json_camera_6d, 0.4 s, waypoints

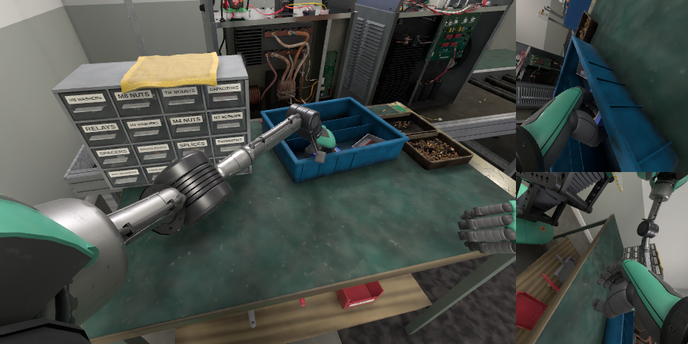R 406 121 436, -10 29 95, -98 13 -14, 29, tips 15 25 124, 21 68 125, 4 69 125, -12 69 121, -27 71 109. L 180 -51 772, -16 44 88, -95 16 -25, 30, tips 16 -25 124, 21 -72 126, 4 -69 125, -12 -70 122, -28 -71 109. Camera 512, -1 -75 -66
{"right": {"position": [0.406, 0.121, 0.436], "rotation": [0.170, 0.946, -0.276, -0.980, 0.134, -0.145], "gripper": 0.029, "thumb": [0.015, 0.025, 0.124], "index": [0.021, 0.068, 0.125], "middle": [0.004, 0.069, 0.125], "ring": [-0.012, 0.069, 0.121], "little": [-0.027, 0.071, 0.109]}, "left": {"position": [0.180, -0.051, 0.772], "rotation": [0.257, 0.883, -0.393, -0.953, 0.164, -0.254], "gripper": 0.030, "thumb": [0.016, -0.025, 0.124], "index": [0.021, -0.072, 0.126], "middle": [0.004, -0.069, 0.125], "ring": [-0.012, -0.070, 0.122], "little": [-0.028, -0.071, 0.109]}}

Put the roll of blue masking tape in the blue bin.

{"right": {"position": [0.406, 0.121, 0.436], "rotation": [0.170, 0.946, -0.276, -0.980, 0.134, -0.145], "gripper": 0.029, "thumb": [0.015, 0.024, 0.124], "index": [0.021, 0.068, 0.125], "middle": [0.004, 0.069, 0.125], "ring": [-0.012, 0.069, 0.122], "little": [-0.028, 0.071, 0.109]}, "left": {"position": [0.179, -0.091, 0.735], "rotation": [0.257, 0.883, -0.393, -0.953, 0.164, -0.255], "gripper": 0.029, "thumb": [0.015, -0.024, 0.125], "index": [0.021, -0.069, 0.126], "middle": [0.004, -0.069, 0.125], "ring": [-0.012, -0.070, 0.122], "little": [-0.028, -0.071, 0.109]}}
